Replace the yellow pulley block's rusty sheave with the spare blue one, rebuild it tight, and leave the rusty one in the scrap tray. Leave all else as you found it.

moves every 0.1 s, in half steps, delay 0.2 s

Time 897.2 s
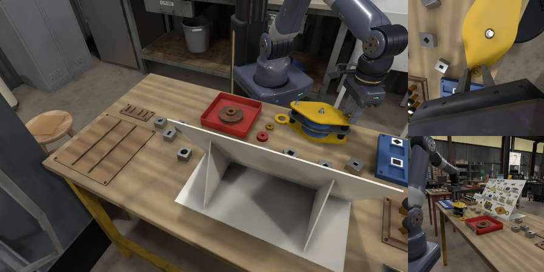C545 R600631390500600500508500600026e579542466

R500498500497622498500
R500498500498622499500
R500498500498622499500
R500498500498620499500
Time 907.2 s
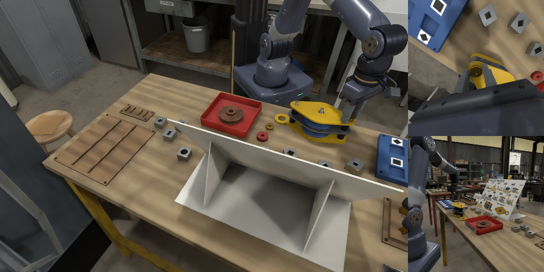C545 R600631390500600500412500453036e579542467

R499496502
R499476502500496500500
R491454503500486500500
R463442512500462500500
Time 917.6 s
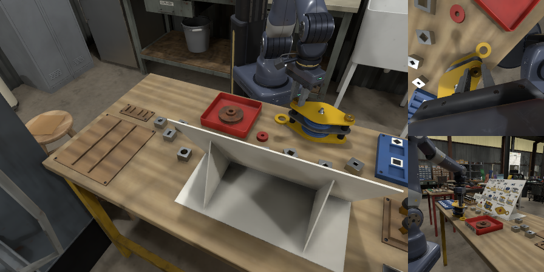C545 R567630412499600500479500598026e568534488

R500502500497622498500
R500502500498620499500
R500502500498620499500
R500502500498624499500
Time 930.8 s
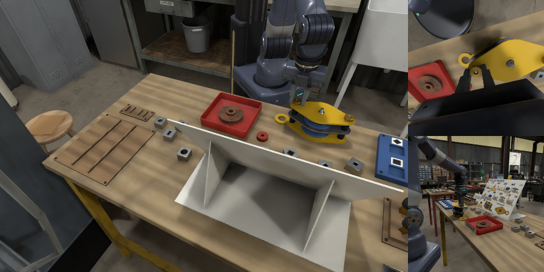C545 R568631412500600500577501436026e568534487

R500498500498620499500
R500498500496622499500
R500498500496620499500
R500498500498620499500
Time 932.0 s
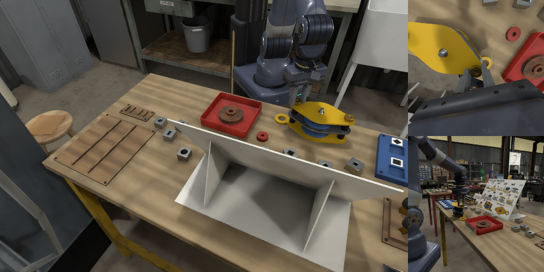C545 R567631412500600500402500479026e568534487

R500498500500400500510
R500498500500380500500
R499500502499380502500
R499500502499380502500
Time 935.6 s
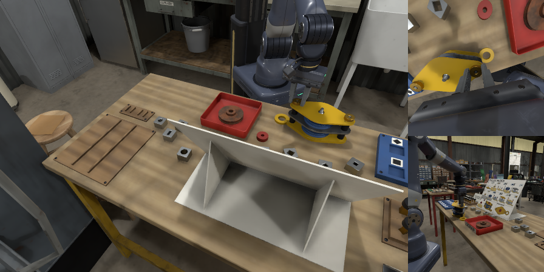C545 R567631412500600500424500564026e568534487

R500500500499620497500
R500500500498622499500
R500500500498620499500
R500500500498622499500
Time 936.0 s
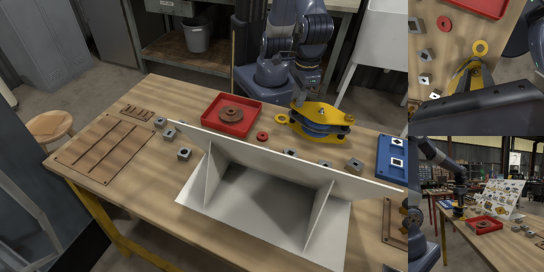C545 R567631412500600500502500600026e568534487

R501500498498620499500
R500500500497620501500
R500500500497620501500
R500500500497622501500
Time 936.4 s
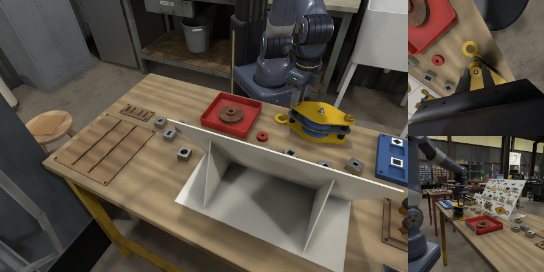C545 R568631412500600501580499560026e568534487

R500500500498620499500
R500500500498620499500
R500500500498620499500
R500500500498620499500
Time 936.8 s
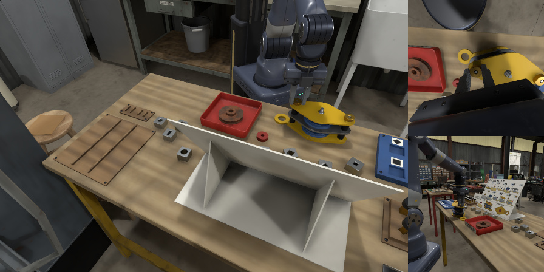C545 R568631412500600500597500475026e568534487

R500500500498624499500
R500500500498622499500
R500500500498620499500
R500500500497620498500
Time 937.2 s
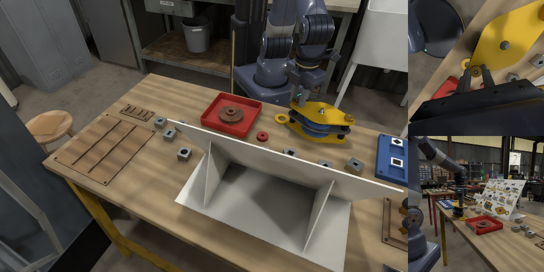C545 R568631412500600501540501408026e568534487

R500500500496622499500
R500500500497620501500
R500500500498620499500
R500500500498618499500
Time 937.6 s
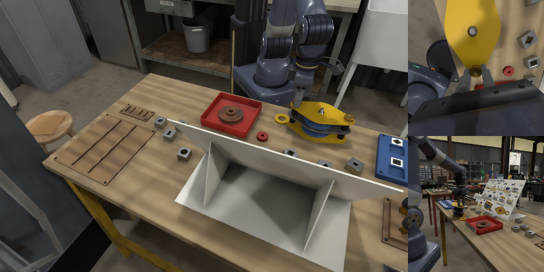C545 R568631412500600500453500412026e568534487

R500500500498614499500
R500500500498572499500
R500500500500526500500
hold
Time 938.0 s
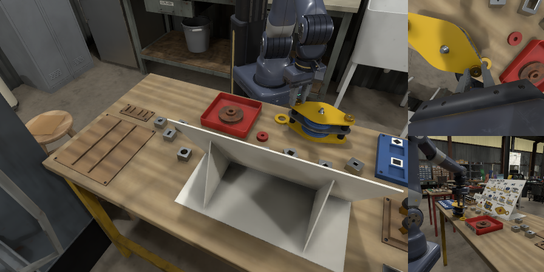C545 R567631412500600500403500475026e568534487

hold
R500500500499452502515
R500500500499402502510
R500500500502382501500
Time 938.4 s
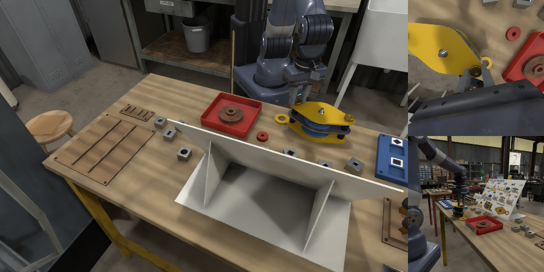C545 R567631412500600500403500476026e568534487

R499500502502384501500
R499500502500384500500
R499500502500384500500
R500500500502382501500
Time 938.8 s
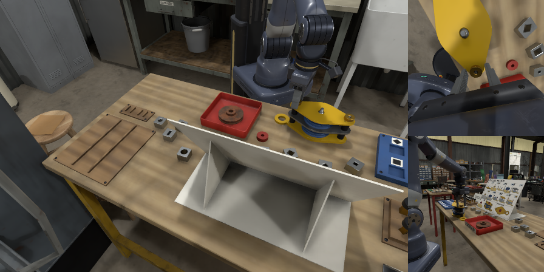C545 R568631412500600500454500411041e568534487

R500500500502382501500
R500498500500382500500
R499498502500382500500
R499500502500384500500
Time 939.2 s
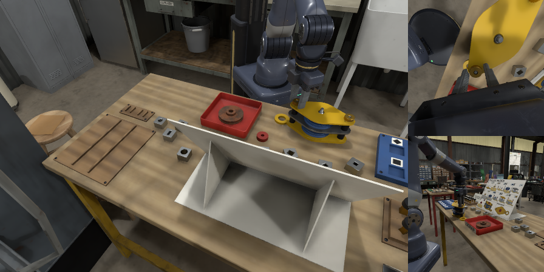C545 R568631411500600500540500408036e568534487

R500500500500384500500
R500500500501384503500
R500500500501384503500
R500500500502384501500
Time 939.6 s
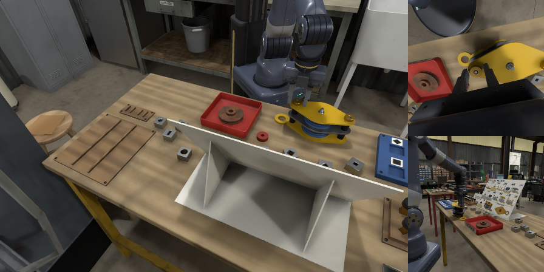C545 R568631412500600500596500472036e568534487

R499498502500384500500
R499498502500382500500
R499500502502384501500
R500500500502382501500
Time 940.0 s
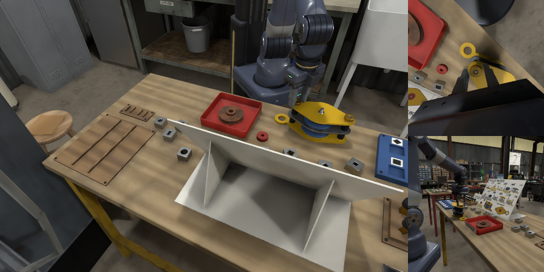C545 R568631412500600500584500555036e568534487

R500500500500382500500
R500500500500384500500
R500500500499384502500
R500498500499384502500
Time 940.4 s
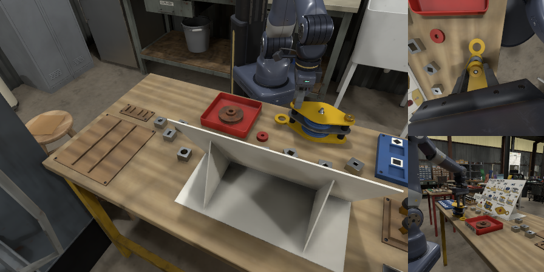C545 R568631412500600500500500600036e568534487

R499498502502382501500
R497500501502382501500
R498500499500390500500
R500500500500430500500
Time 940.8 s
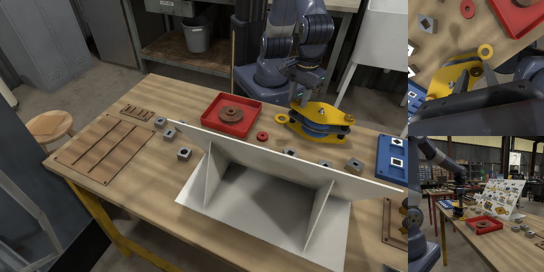C545 R568631412500600500432500573036e568534487

hold
R499500502500496500500
hold
hold
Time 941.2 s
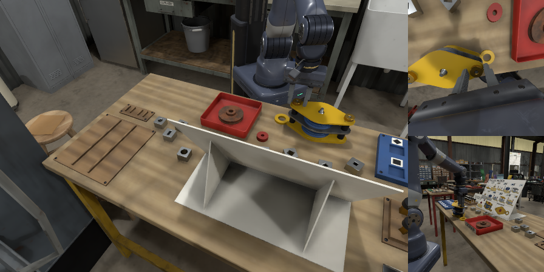C545 R568631411500600500408500539036e568534487

R500498500500550500464
R500498500498600499500
R500500500498620499500
R500500500500622500500
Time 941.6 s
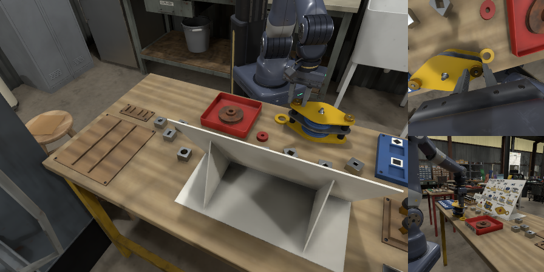C545 R568631412500600500420500560028e568534487

R500500500500622500500
R500500500498622499500
R500500500498622499500
R500500500498620499500
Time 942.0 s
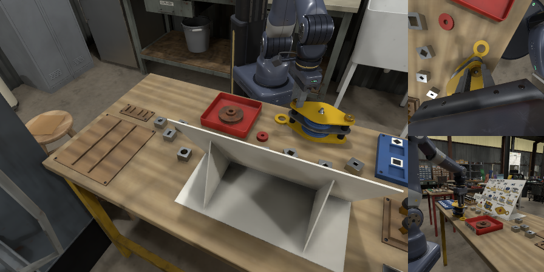C545 R567631412500600500497500600026e568534487

R500500500498622499500
R500500500497620498500
R500500500497622498500
R500500500498620499500
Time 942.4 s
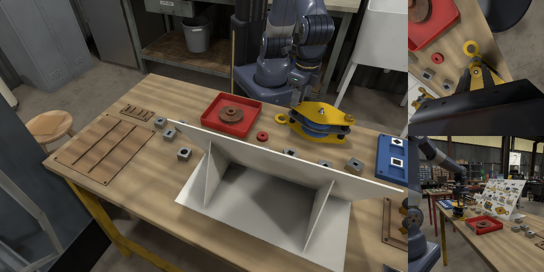C545 R567631412500600501577500564026e568534487

R500500500498620499500
R500500500498618499500
R500500500498620499500
R500500500498622499500
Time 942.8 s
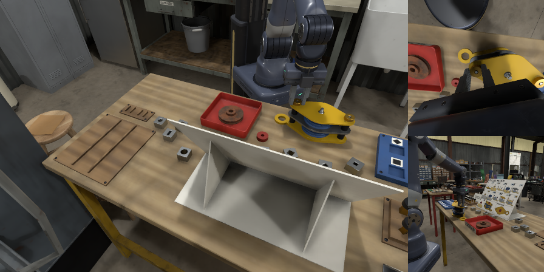C545 R567631412500600500598500480026e568534487

R500500500498622499500
R500500500498624499500
R500500500498624499500
R500500500498616499500
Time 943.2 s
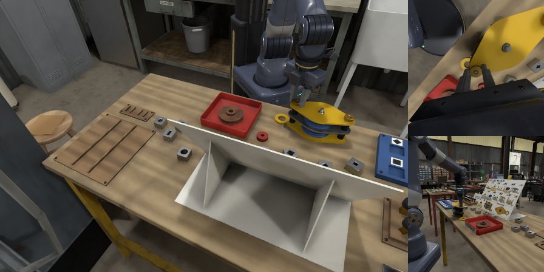C545 R568631412500600500546500411027e568534487

R500500500498572499500
hold
hold
R499500502500502500500
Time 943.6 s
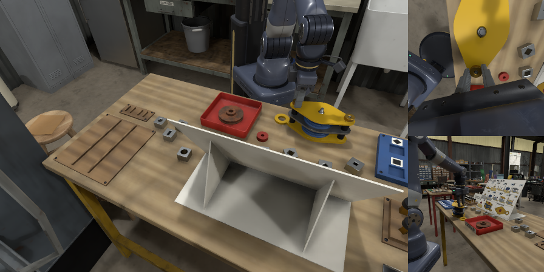C545 R568631412500600500483500402026e568534487

R499500502500510500500
R499500502500546500500
R500500500500578500500
R500500500500562500500
hold
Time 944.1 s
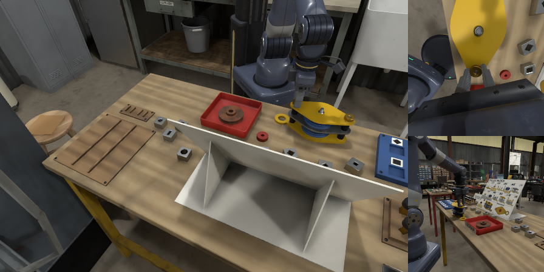C545 R567631412500600500470500405027e568534487

R500500500498506499500
hold
hold
R500500500500502500527
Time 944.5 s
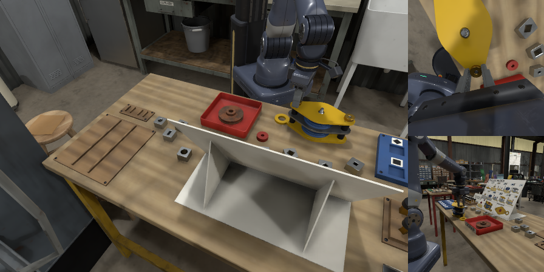C545 R568631412500600500446500416026e568534487

hold
hold
hold
hold
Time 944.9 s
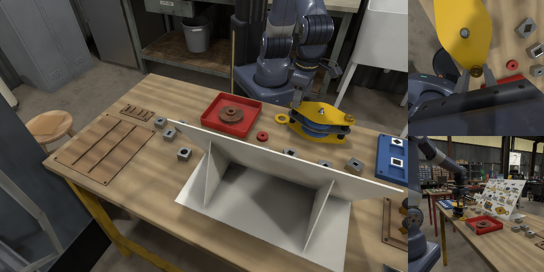C545 R568631412500600500446500416037e568534487

hold
R497496501
R497480501500496500500
R497464501500486500500
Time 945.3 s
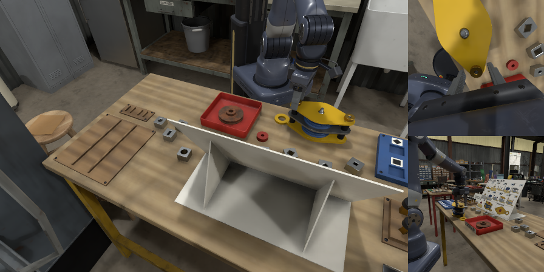C545 R568631412500600500445500416053e568534487

R489458495500452500500
R477458487500418500500
R464472479502400501500
R453488474502394501500
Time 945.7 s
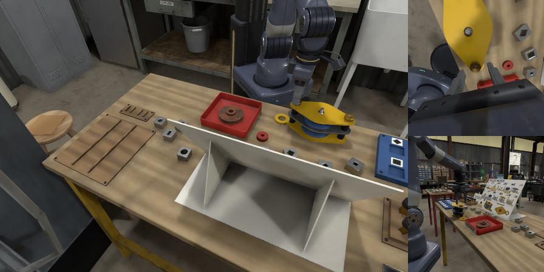C545 R567625411500600500460500408053e568534489

R448502471502392501500
R448508471500392500500
R449514469499390502500
R449518472499392502500
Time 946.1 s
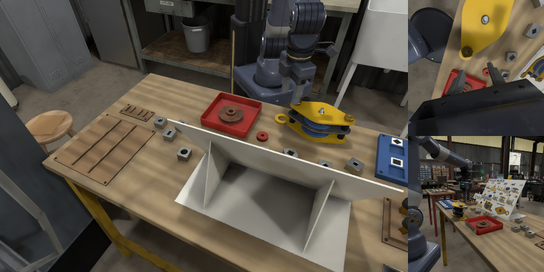C545 R556622405500600500545500411053e565535483

R453524474502392501500
R456530476502392501500
R464540479499392502500
R470546483499392502500
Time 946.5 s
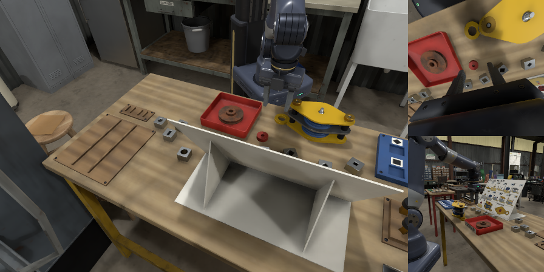C545 R546626399501600500592500462053e563537477

R480548490499400502500
R489546495500416500500
R497542498500448500500
R500534500
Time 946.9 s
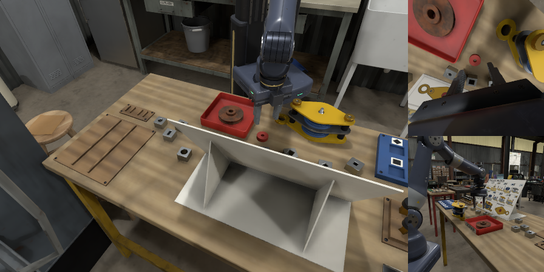C545 R540635396500600500593500537053e559540470

R502518501499496502500
hold
hold
R499500502
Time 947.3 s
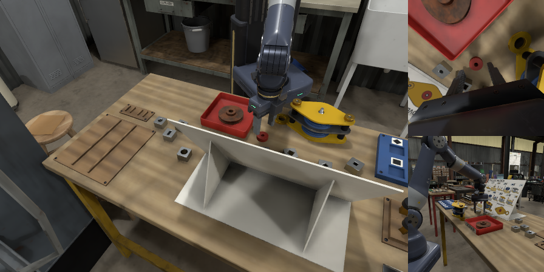C545 R540643395500600500581500558053e558541467

R499500502
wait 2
R499512502
R499526502
R499536502
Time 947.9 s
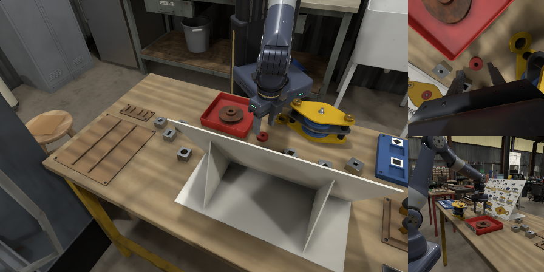C545 R540643395500600500581500558053e558541467

R500536500
R500530500
R502520501
hold
